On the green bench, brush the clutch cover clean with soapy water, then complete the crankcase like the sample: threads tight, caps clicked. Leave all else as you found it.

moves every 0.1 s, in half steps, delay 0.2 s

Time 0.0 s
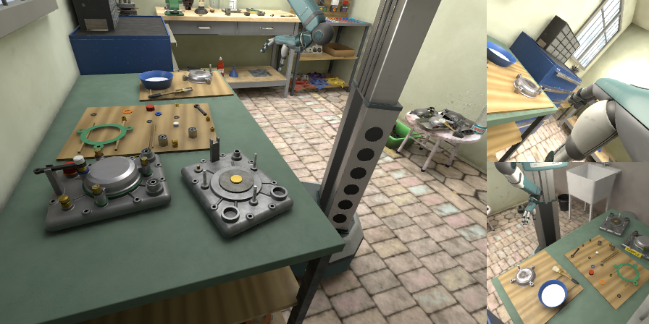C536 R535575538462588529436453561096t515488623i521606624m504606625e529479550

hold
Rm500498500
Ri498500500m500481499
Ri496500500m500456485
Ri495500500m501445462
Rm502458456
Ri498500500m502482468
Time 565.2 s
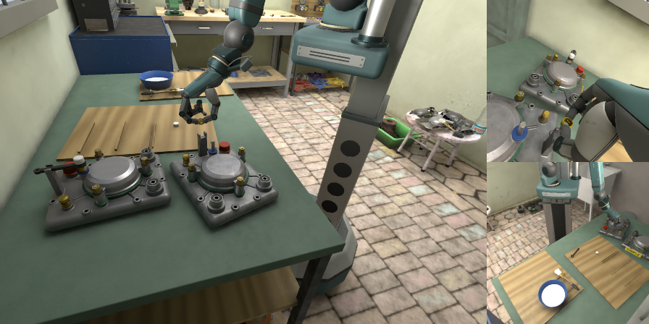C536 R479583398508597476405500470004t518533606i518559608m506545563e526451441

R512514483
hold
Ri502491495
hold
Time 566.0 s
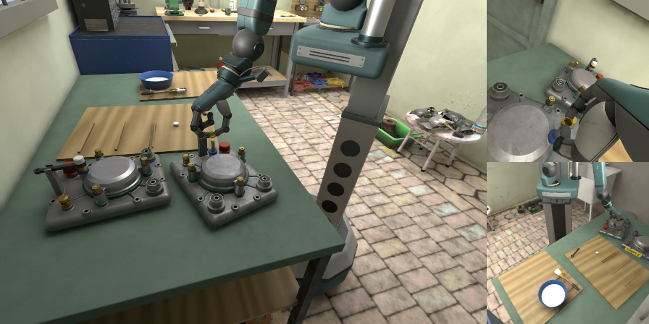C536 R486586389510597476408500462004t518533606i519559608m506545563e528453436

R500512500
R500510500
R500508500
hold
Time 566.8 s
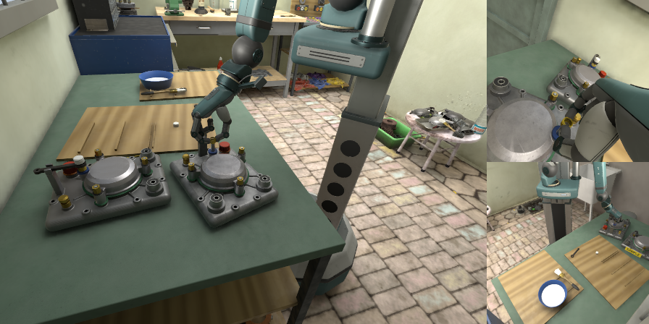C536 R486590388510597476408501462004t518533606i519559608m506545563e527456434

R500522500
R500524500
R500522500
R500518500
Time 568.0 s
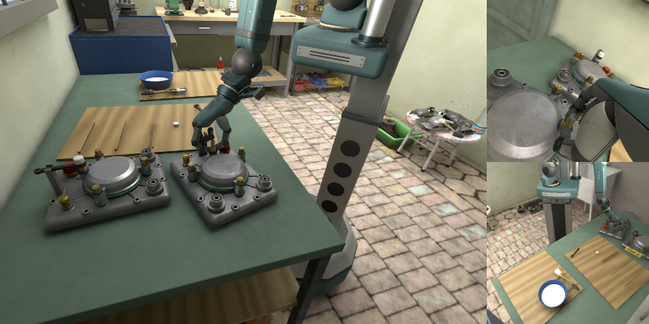C536 R486596388510597476408500462004t518533607i518559608m506545563e524461432

Rt500493500i499508500m500499505
Rt500494500i499505500m500499506
Rm500500506
R499498502t500501500m500500506
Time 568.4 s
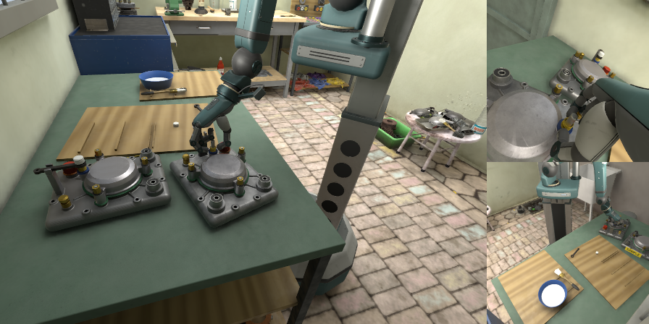C536 R486596388510597476408501462013t518526607i518565608m506544565e524462432

R499488502m500500505
R499478502t500503500m500499504
R497468509500502500500m500500502
R493462519500504500500
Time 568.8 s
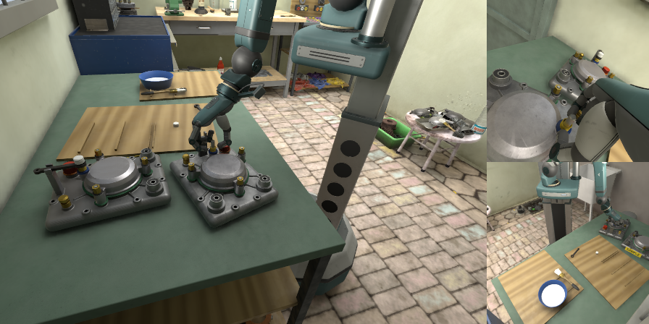C536 R486595389510597476408501462014t518526607i518567608m506544573e524461432

R490466522500504500500
R493478521500504500500
R496490511
hold
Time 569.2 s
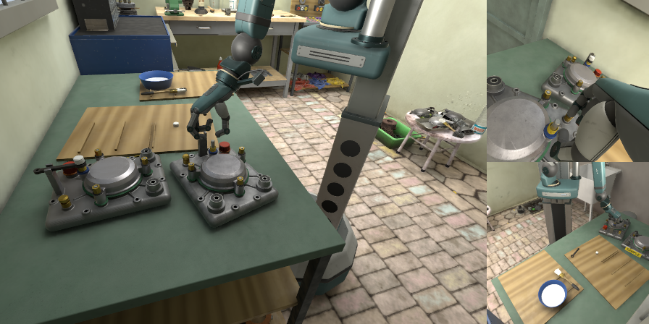C536 R484588392510597476407500464013t518527607i518567608m506544574e526455436

R499500502
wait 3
R502488501t500501499i500499499
R505474504503494503500t500503499i501496499m500500499
R522468514513478511500t500500499i500499500m499500500
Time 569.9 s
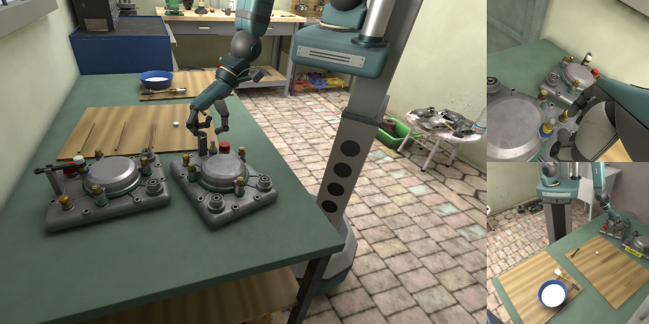C536 R484587393509597476406500465013t518527607i518567608m506544574e526454437

R542472524524460517500t500503499i500497499m500500499
R555476530529450521500t499500500i500499500m500500501
R556478533530448523500t500503499i500497499m500500499
R554480532528448523500t500500501i500499500m500500501
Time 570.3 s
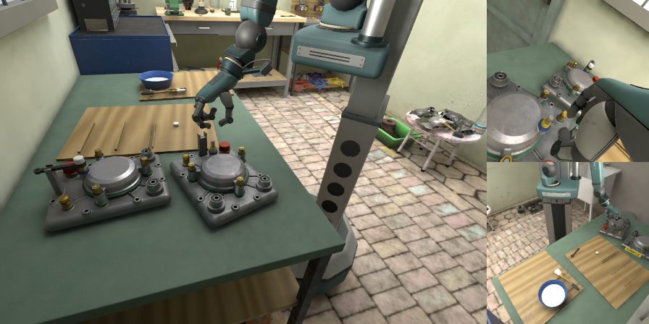C536 R488582396505599485412498452010t518529606i518564607m506544573e531448440

R553482530528450523500i499501501
R543486522522460516500i500502501
R529490515515472512500
R514494507
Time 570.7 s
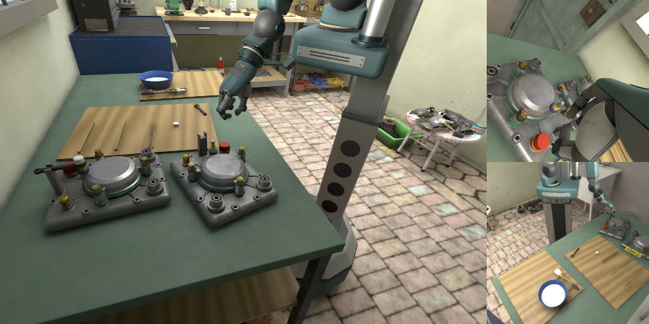C536 R498578403490599505436498423008t518531606i518563607m506543574e538442443

hold
R500500500500500500500
hold
R500500500 B500500499
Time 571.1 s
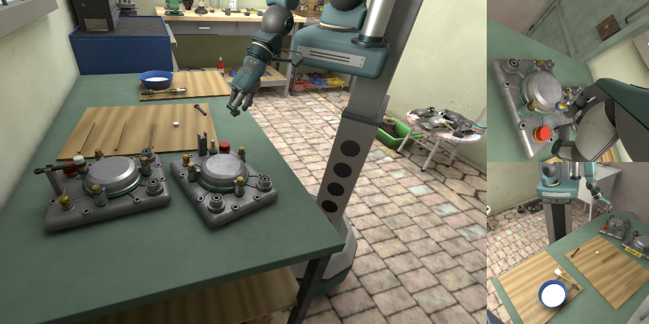C536 R502576406484598510447500415009t518530606i518564608m506544574e541439444

B504500492
B512500479
B520499463
B528499447
B534498435
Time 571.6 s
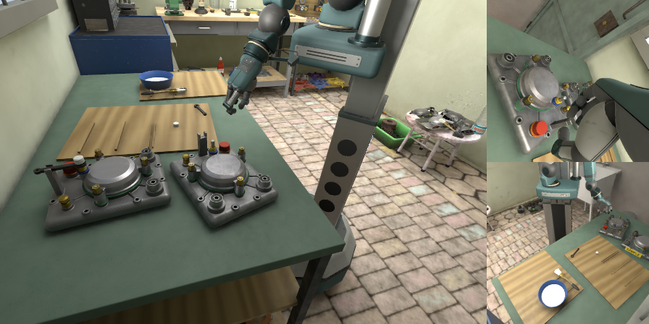C536 R498576410484598511444500417009t518530606i518564608m506544574e538439446

R499500502 B539497427
B541497422
B542497422
B541497424
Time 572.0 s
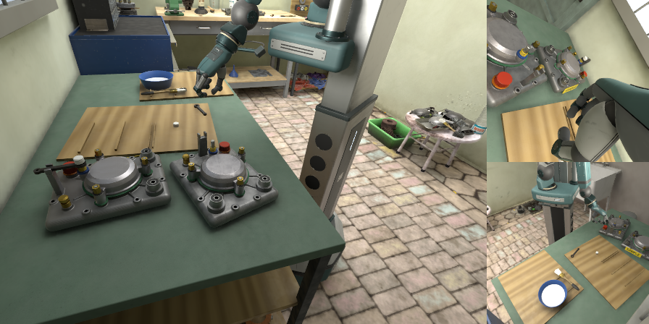C536 R476577437486598513430500429009t518530606i518564608m506544574e524440462

B538497429
B533497438
B527498451
R503498499 B519499466
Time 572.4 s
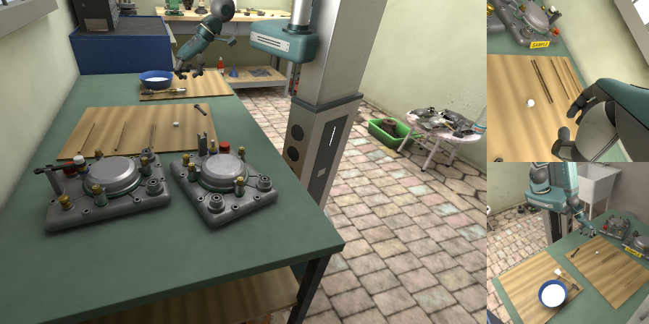C536 R458577471489598516416500445009t518530606i518564608m506544574e510440487

B510499483
R501500496
R501500496
hold
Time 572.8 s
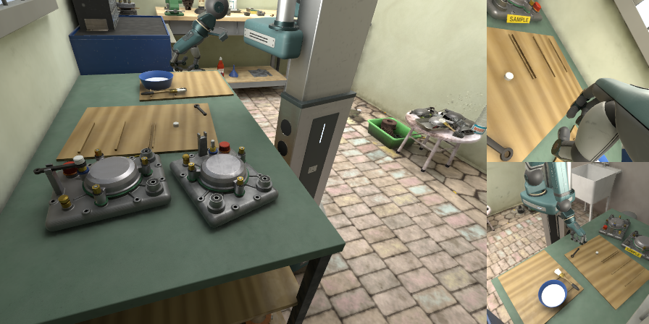C536 R453576486491598516412500453009t518530606i518564608m506544574e505439500

hold
hold
hold
R506512500 B500500500
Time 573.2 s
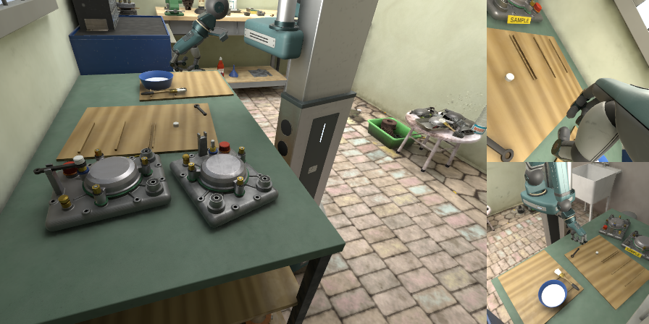C536 R453577486491598517412500453009t518530606i518564608m506544574e505440500

R512528502
R521552506
R528570506
R533580508
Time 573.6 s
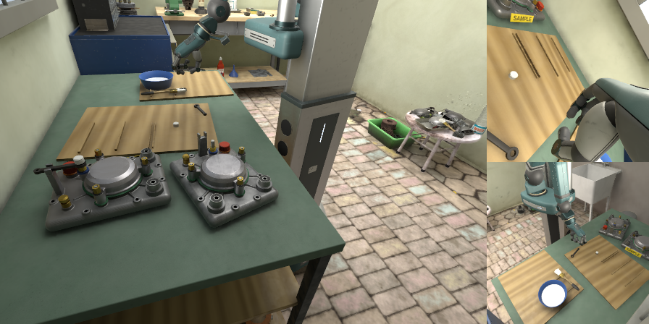C536 R454580486491598516412500452009t518530606i518564608m506544574e503441499

R531580507500498500500
R526562505
R518540504
R508518501
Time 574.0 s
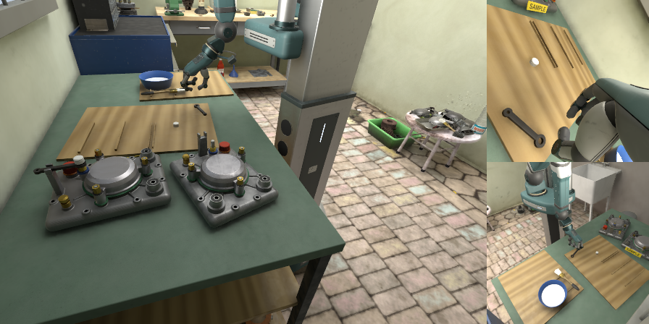C536 R461596487491598517412500452009t518530606i518564608m506544574e491454496

R504506501
hold
hold
R500510500500500500500
R500522500
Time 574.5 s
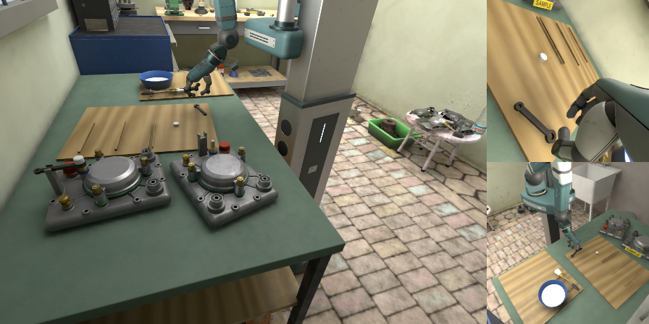C536 R462600488491598517412500452009t518530606i518564608m506544574e487459495

R500538500
R499548502
R499546502
R500536500
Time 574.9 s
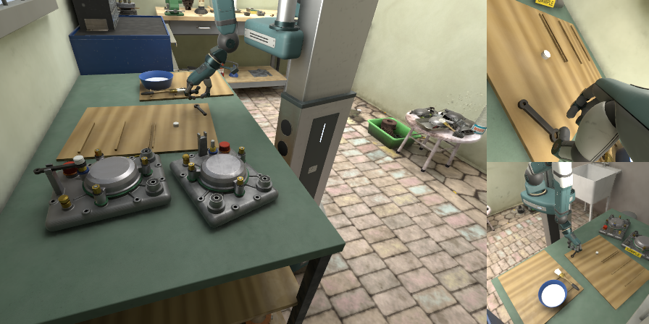C536 R462604488491598517412500452009t518530606i518564608m506544574e484464494

R502526501
R502518501
R500510500
hold
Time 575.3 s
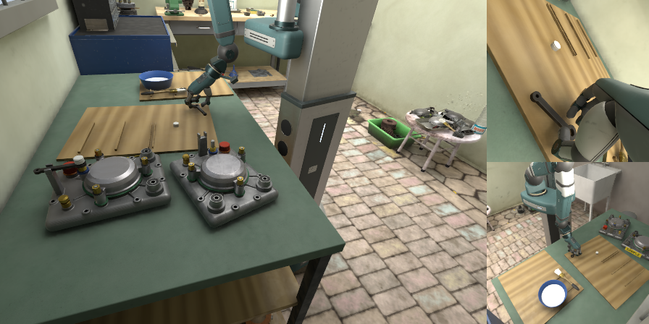C536 R462612488491598517412500452009t518530606i518564608m506544574e480472493

hold
Rt500505500i500496501
hold
Ri500495500
Ri500495500
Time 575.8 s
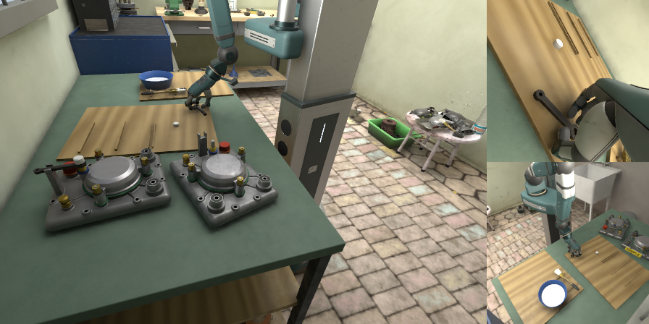C536 R462613488491598517412500452008t518531606i518564607m506544574e479474493

Rt500501500i501495500
Rt500501500i501495500
Rt500499499i500499499
Rt500502498i500497498m500500498
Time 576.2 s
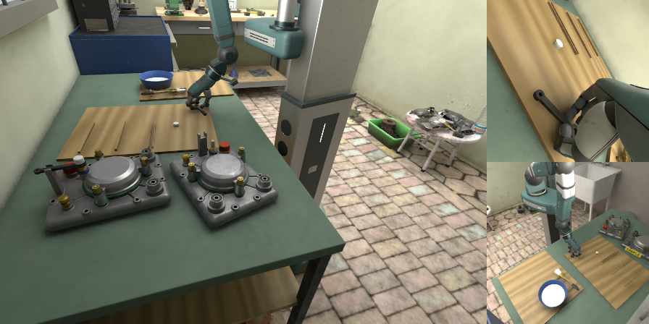C536 R462613488491598517412500452001t518535607i518558608m506544574e479474493

Rt501506496i501495496m500500497
Rt501507496i501494496m500500497
Rt501508497i501492497m500500497
R500492500m500500497
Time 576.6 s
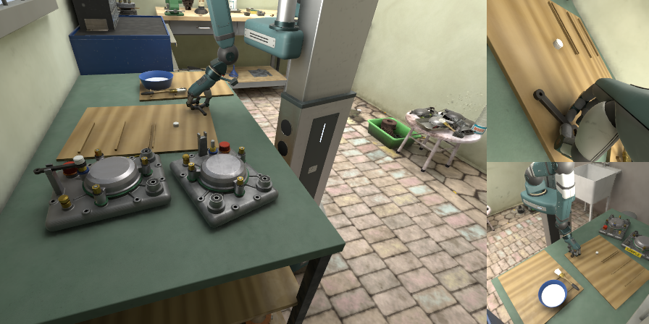C536 R462613488491598517412500452000t518535605i519557607m506544572e479474493

R500486500t500505498i501495498m500500497
R500478500t500504498m500500497
R500474500t500503498i500497498m500500497
R500476500m500500497
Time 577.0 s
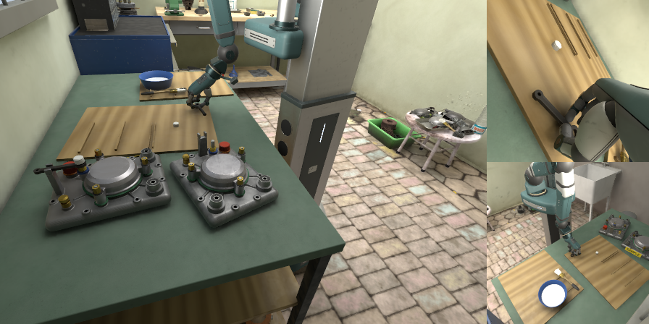C536 R462612488491598517412500452000t518535606i519556608m506544568e480472493

R500480500t501504498i501496498m500500497
Rt501505498
Rt501506497i501495497m500501498
Rt500507497i501494497
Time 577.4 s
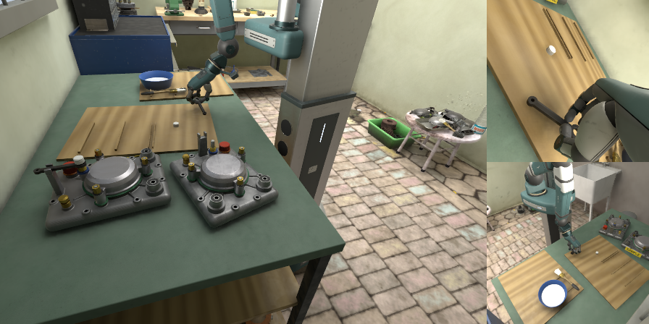C536 R462607488491598517412500452000t518535606i519556608m506544565e482467494

Rt500507496i501493496
Rt501508496
R500508500t501509496i502491495
R500518500
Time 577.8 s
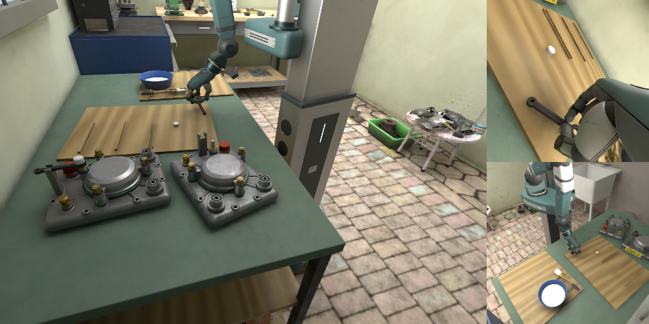C536 R462607488491598517412500452000t518535606i519556608m506545563e482467494

R500524500
R502526501
R502520501t501508496i501493496m500500499
R501514503t500505498i500495497
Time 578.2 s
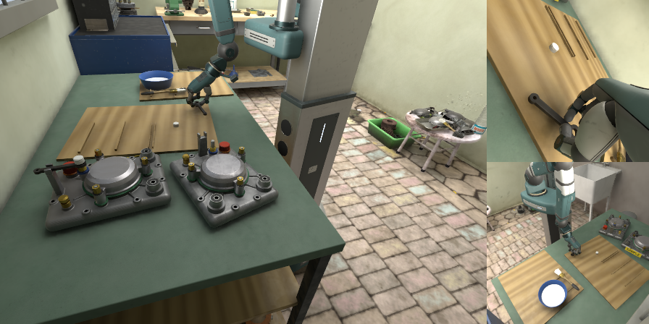C536 R462611488491598517412500452000t518535606i519556608m506545563e481470493

R499506502t501504498i500496497
Rt501505498i500495497
Ri501494497
Rt501506498i501493497
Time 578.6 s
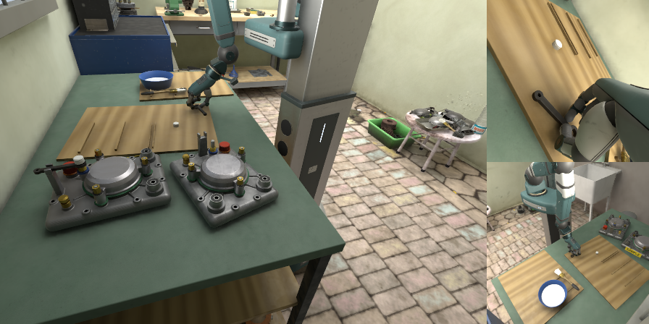C536 R462613488490598517412500452000t517535606i519556608m507545562e479473493

R502504501t501505498i501494497
Rt500502499i500498499
Rt500499500i500501500
Rt500497500i500504500
Rt500494501i499506500
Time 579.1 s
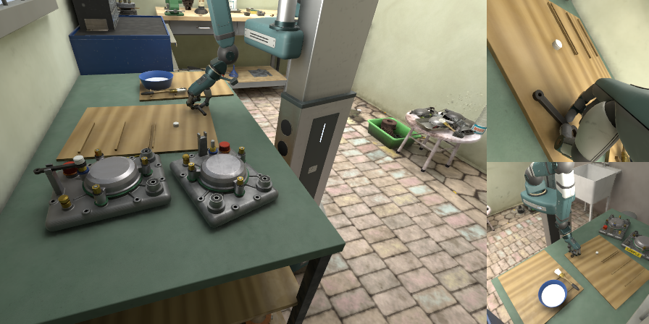C536 R462613488491598517412500452000t517535606i519556608m507545562e479473493

Rt500492502i499509500m500499505
Rt500496500m500499506
Rt500499500i499505500m500500506
Ri499503500m500500506
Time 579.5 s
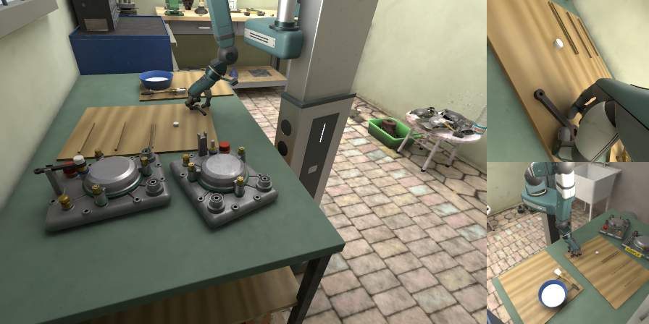C536 R462613488491598517412500452010t517529607i518564607m507544565e479474493

Rm500500506
hold
Ri500500501
R500498500i500499501
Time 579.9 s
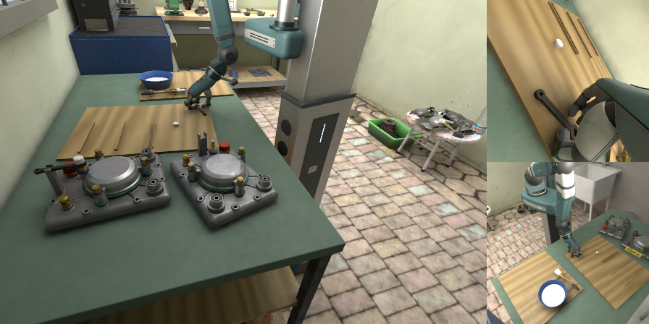C536 R462613488491598517412500452012t517529606i517567607m507544573e479474493

R500490500
R500478500i500498500
R500462500
R500454500
R502458501
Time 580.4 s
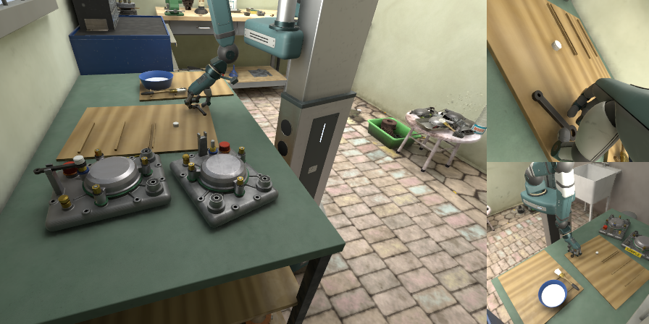C536 R462611488491598517412500452012t517529606i517567608m506544574e480471493

R500468500
R500482500
hold
hold
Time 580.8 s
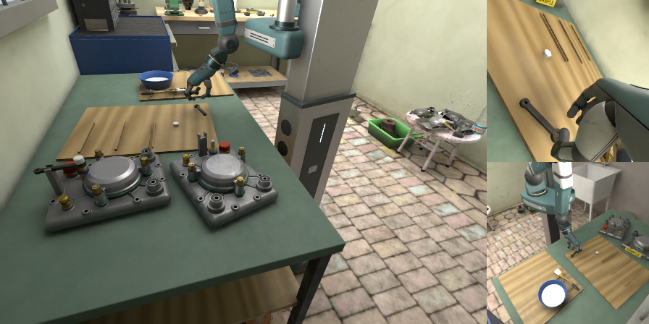C536 R462603488491598517412500452011t517529606i517566608m507544574e484463494

hold
R499494502496508494500t500501499i500498499
R499490502491518488500t501503498i501496498m500500499
R500492500482534479500t500501499i500498499m500500501
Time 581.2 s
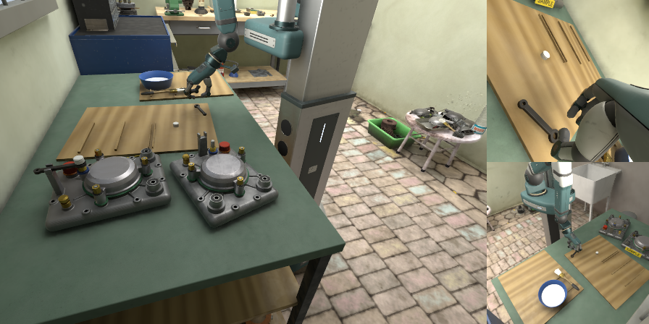C536 R462602488491598517412500452011t517529606i517566608m507544574e485462495

R500496500477550470500t501503499i501496499m500500498
R500498500474558467500t500499501i500501501m500500501
R500498500475562468500
R502500501478564467500
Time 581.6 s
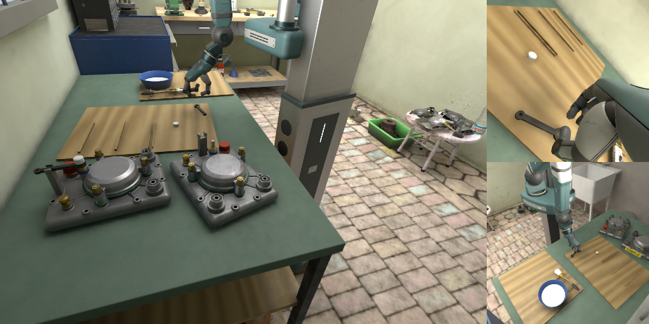C536 R463601487510599503403511477006t518531605i518562607m507544573e487458496

R502500501480564467500
R502500501484564469500
R502500501486566469500
R502500501488568468500
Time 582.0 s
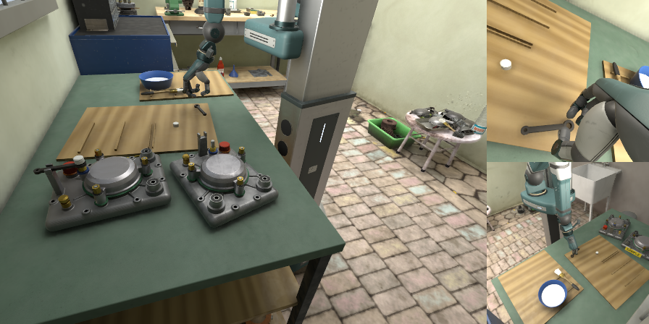C536 R464601486529593478407533518009t518530606i518564608m507544574e489456498

R500498500492568469500
R502498501496568469500
R503500499500568470500
R503500499502568471500
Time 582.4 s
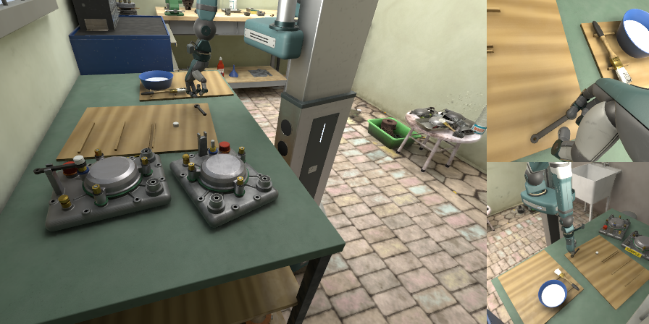C536 R465600485532584456434553554009t518530606i518564608m507544574e489455499

R503498499506568472500
R503498497510568472500
R501498496514568473500
R502498494518568473500
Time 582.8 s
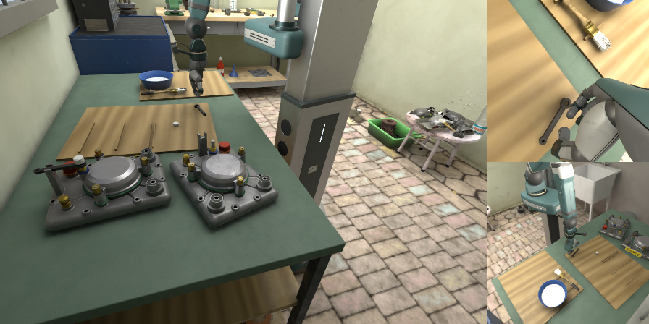C536 R465600484524579444479561577009t518530606i518564608m507544574e488456498

R502498494522566474500
R502500494526564475500
R501498496532564477500
R501498496535564479500
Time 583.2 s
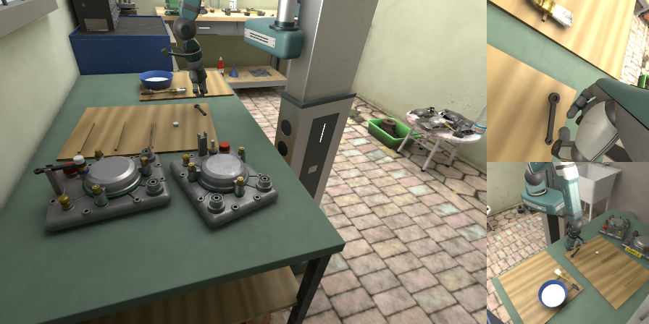C536 R465600483512584446529549583009t518530606i518564608m507544574e487459496

R501498496539560480500
R501500496541558481500
R499500496544554484500
R499500497536542488500
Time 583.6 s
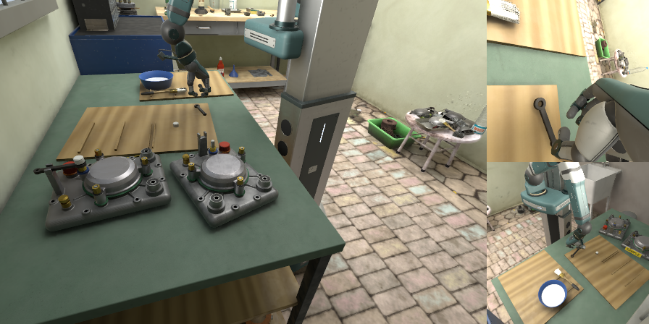C536 R465600483506594465569521569009t518530606i518564608m507544574e485464491

R501500498527528491500
R502500501515514495500
hold
hold
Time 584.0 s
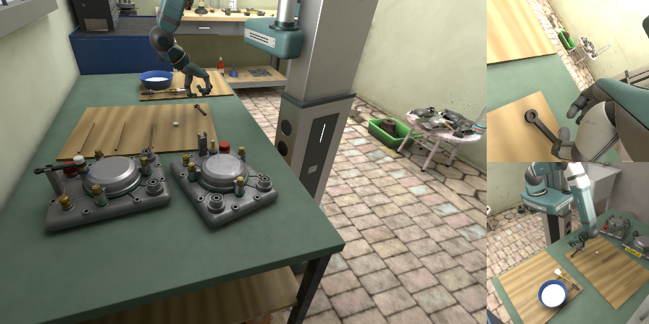C536 R465600483508599487586500551009t518530606i518564608m507544574e482471488

R500510500
R500522500499500502500
R500538500
R500548500
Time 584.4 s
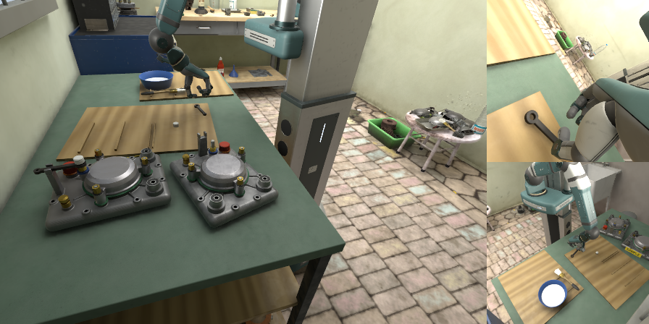C536 R465601483508599488587500550009t518530606i518564608m507544574e481472487

R500548500
R501538498
R501526498
R500518500
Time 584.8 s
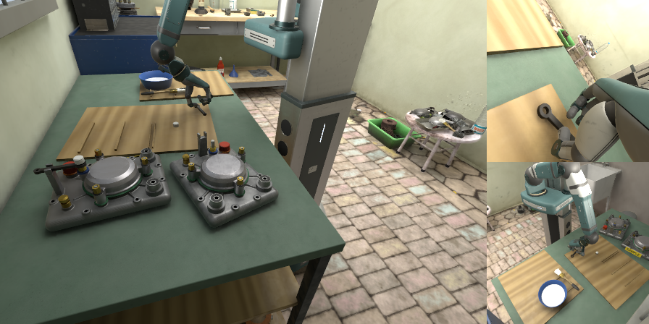C536 R465610483507599488587500550009t518530606i518564608m507544574e479479486

hold
R500504500
hold
hold
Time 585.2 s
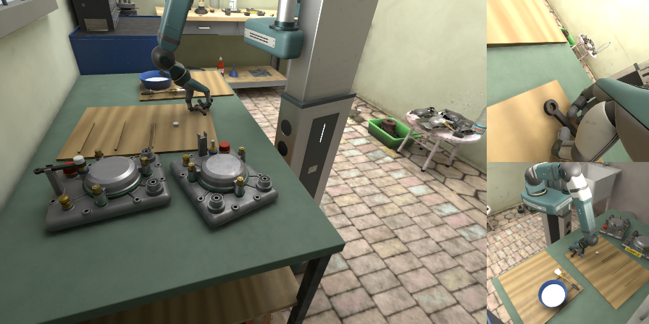C536 R465614483507599488587500550009t518530606i518564607m507544574e478483486

Rt500505501i500496501
hold
Rt500504500i500496500
Ri500495500
Rt500501499
Rt500502500i500496501
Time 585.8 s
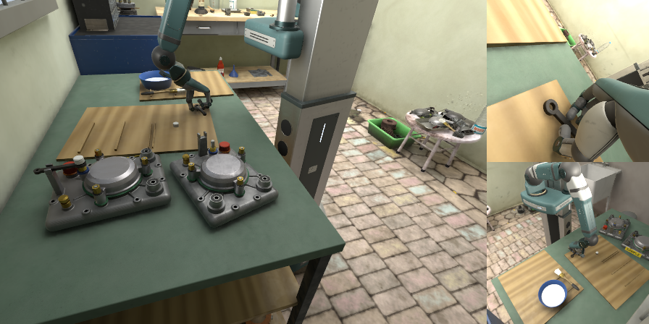C536 R465614483507599488587500550003t518534607i518560607m507544574e478483486

Rt500500499i500499499
Rt501504497i501495497m500500498
Rt501509494i502491494m500500497
Rt501511494i502490494m500500497
